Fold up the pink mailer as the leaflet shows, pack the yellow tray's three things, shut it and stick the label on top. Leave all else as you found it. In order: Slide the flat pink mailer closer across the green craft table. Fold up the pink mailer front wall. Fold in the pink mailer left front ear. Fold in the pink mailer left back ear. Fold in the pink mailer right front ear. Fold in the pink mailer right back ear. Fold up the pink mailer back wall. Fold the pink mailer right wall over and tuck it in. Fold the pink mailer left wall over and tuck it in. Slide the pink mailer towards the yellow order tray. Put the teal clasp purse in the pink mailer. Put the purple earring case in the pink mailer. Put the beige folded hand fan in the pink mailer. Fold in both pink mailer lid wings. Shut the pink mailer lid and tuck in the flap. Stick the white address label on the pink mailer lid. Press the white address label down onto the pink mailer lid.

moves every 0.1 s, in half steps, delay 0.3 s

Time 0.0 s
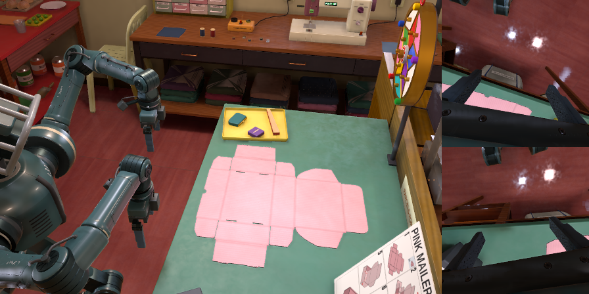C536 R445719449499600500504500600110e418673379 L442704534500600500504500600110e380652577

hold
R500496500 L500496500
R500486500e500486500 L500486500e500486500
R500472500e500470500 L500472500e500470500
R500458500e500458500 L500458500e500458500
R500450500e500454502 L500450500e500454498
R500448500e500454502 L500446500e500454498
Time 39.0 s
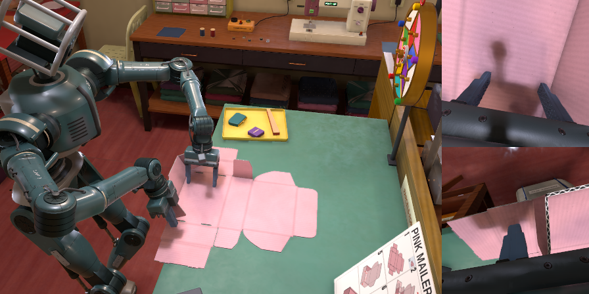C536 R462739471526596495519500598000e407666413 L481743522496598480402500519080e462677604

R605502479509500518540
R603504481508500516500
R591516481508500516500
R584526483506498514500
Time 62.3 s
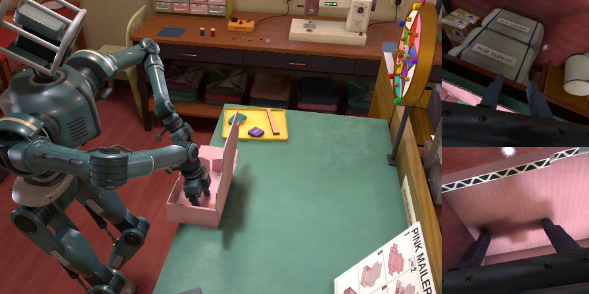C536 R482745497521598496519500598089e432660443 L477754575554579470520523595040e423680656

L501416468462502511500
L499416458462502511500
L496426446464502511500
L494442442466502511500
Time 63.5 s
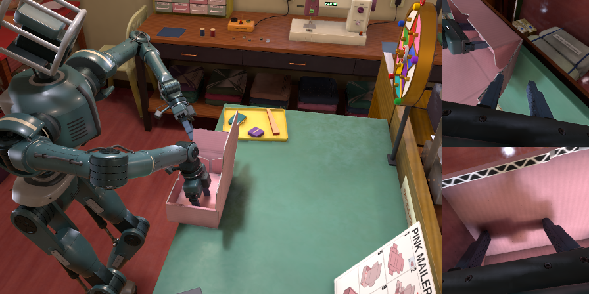C536 R482745497521598496519500598089e432660443 L475724561541560432514570570040e415673660

L543496481484512514500
L578504490496512514500
L596508489502516514500
L602506483506518514515
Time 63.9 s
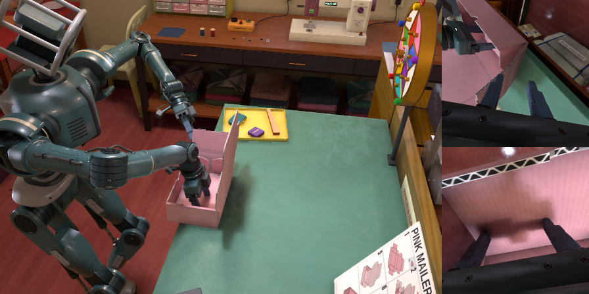C536 R482745497521598496519500598089e432660443 L475722558536556426513576564040e417673660

L581498466512512510500e580498442
L548490443520504501520e570474444
L520490429528500495500
L502496426532500493500
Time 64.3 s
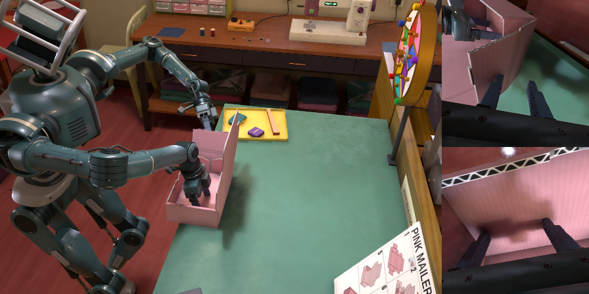C536 R482745497521598496519500598089e432660443 L493723555522559422513577562040e431676651

L498506432530498493500
L500518438526498495500
L503528452526498493500
L501538468530498491496
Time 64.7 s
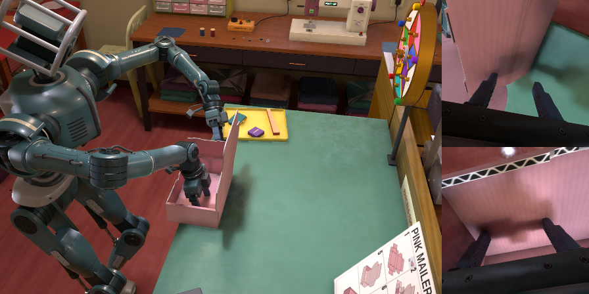C536 R482745497521598496519500598089e432660443 L498720542521572434515564575060e445670639

L501544482534498489500
L502544494536500489494
L502544500538500491500
L502552498538500495492
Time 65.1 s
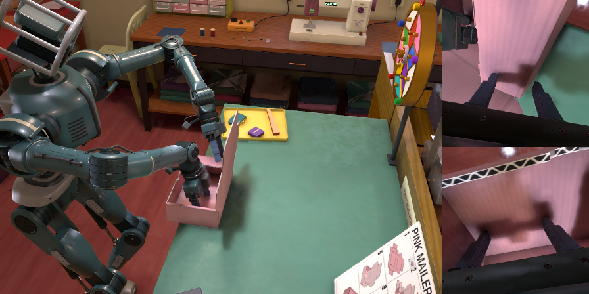C536 R482745497521598496519500598089e432660443 L497726531527584453518543588056e456663622

L504552502536500495500
L502558500534502495489
L504556510534500495500
L504546512532502497490
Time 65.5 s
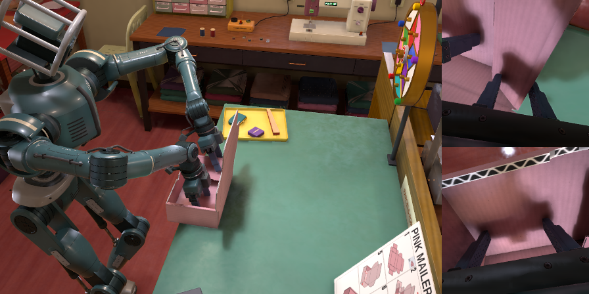C536 R482745497522598496519500598089e432660443 L497732531534591478519516597042e460661610

L504532516524500499490e507500464
L505526518516500502490e503500482
L505522520512500500490e502502492
L505518518508500498490e500500498
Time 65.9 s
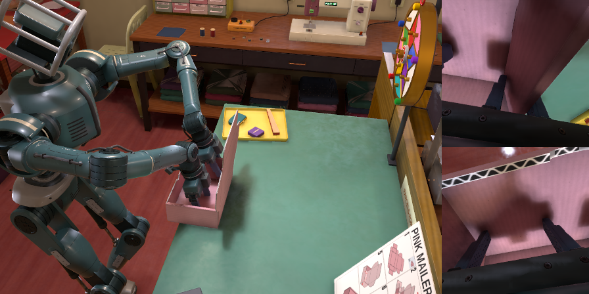C536 R482745497522598496519500598089e432660443 L498738533539592497519495598031e462660602

L504516516508498496490
L502518514512498496490
L502518512514498496490
R500538498
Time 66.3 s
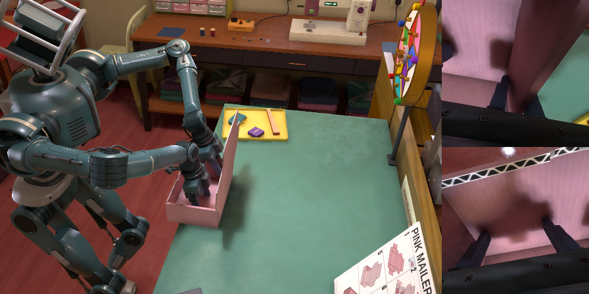C536 R482745497522598496519500598089e432660443 L498738534539592492521500598020e461660606

hold
hold
hold
L502514510512498494500
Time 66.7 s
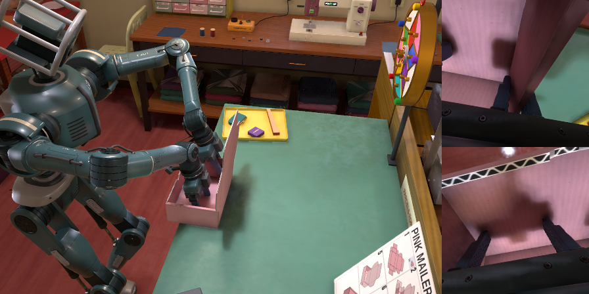C536 R482745497521598496519500598089e432660443 L498738534539592491521501598017e461660606

L500510508510498490500
hold
L500510506
hold
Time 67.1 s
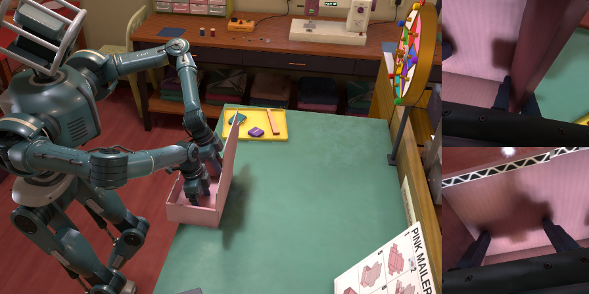C536 R482745497521598496519500598089e432660443 L498738534540591491521501598015e461659607

L500510506510498494495
L500514504508498494500
L500518502506500494500
L498520500
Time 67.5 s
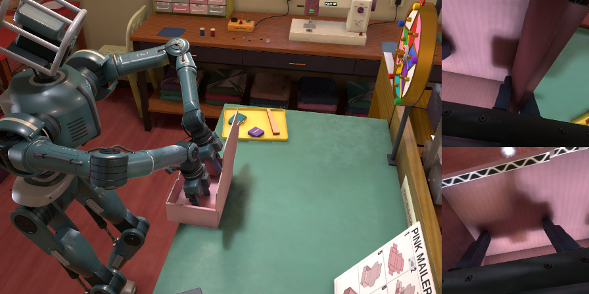C536 R482745497521598496519500598089e432660443 L498738535541591491520500598013e461659606

hold
L498520500506498498500
hold
hold
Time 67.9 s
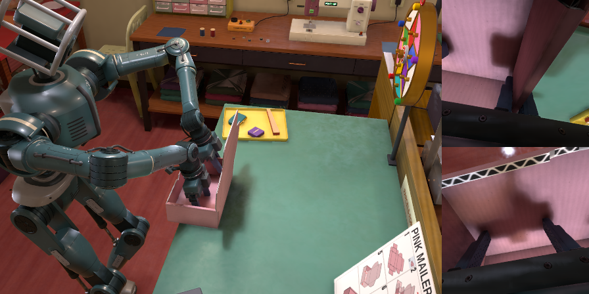C536 R482745497522598496519500598089e432660443 L499738535544590491521499598010e461659607

hold
L498530500504500496500
R500530498 L498538500504500494500
R502494498498502496500 L496546500504500494500
R504448496498500490460 L494554502504500496500
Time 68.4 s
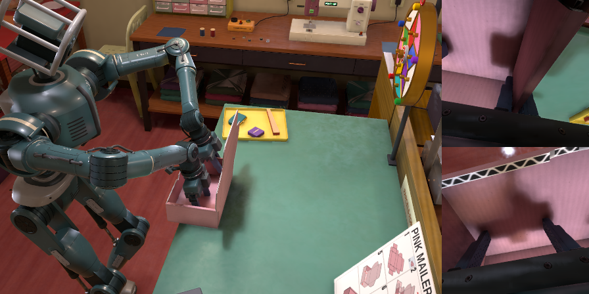C536 R482745497522598496519500598089e432660443 L499738535544589492520499598010e461659607

R508406496498500484460e480436487 L494554502
R508396490498500484460 L494548502508500500514
R507418464496500486460 L494550504510500500500
R506446432496500486467 L496550504514500498500
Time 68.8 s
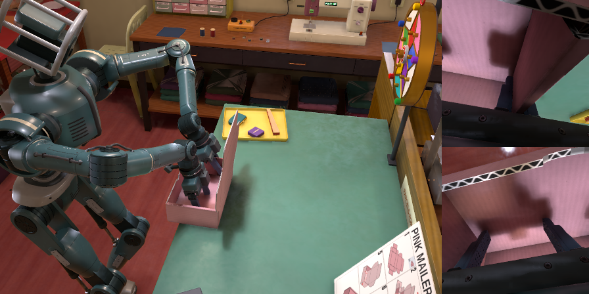C536 R483737497527596495519500598083e430653441 L499740535549586490520500598010e461661607

R505472408498500484500 L496552504516498496500
R505496404498500484479 L498556504516498494500
R505510528500500506500 L504504496496500500500
hold
